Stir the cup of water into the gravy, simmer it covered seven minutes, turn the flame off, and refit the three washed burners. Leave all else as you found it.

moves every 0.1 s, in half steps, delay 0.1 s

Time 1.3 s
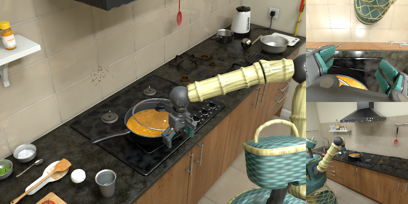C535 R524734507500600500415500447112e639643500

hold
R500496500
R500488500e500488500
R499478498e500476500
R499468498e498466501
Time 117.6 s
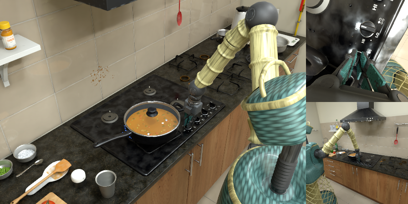C535 R544764571488599506575513435012e597603527

hold
hold
hold
hold
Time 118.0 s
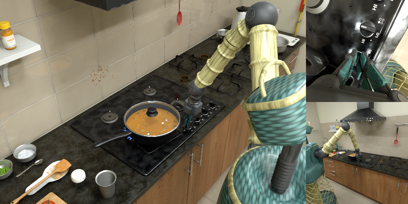C535 R544764571488599506575513435012e597603527

hold
hold
hold
hold
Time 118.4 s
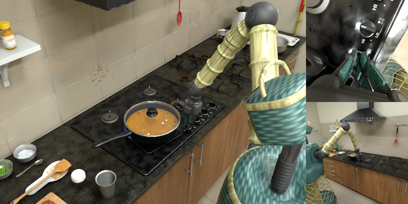C535 R544764571488599506575513435012e597603527

hold
hold
hold
hold
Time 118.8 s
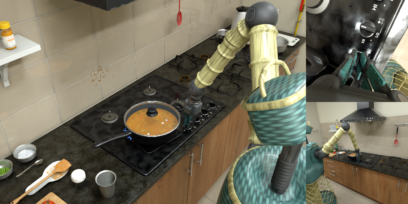C535 R544764571488599506575513435012e597603527

hold
hold
hold
hold
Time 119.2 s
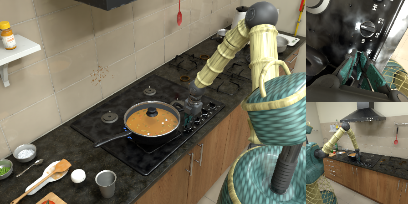C535 R544764571488599506575513435012e597603527

hold
hold
hold
hold
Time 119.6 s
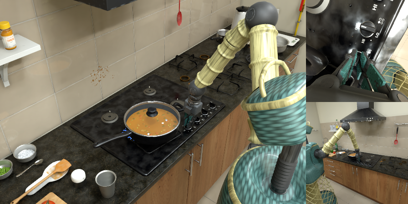C535 R544764571488599506575513435012e597603527

hold
hold
hold
hold
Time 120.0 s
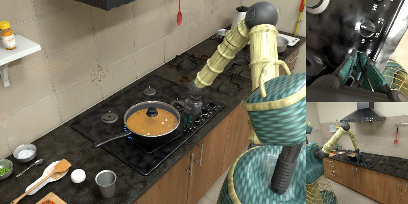C535 R544764571488599506575513435012e597603527

hold
hold
hold
hold
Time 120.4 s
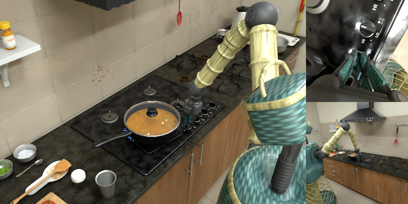C535 R544764571488599506575513435012e597603527

hold
hold
hold
hold
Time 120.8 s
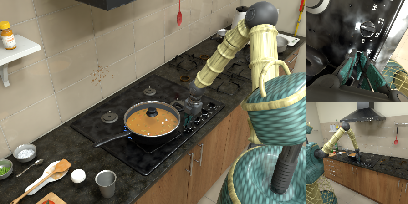C535 R544764571488599506575513435012e597603527

hold
hold
hold
hold
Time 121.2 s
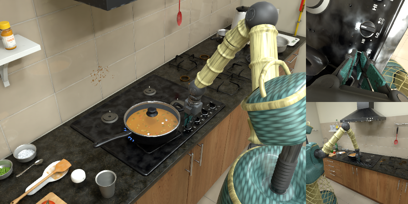C535 R544764571488599506575513435012e597603527

hold
hold
hold
hold
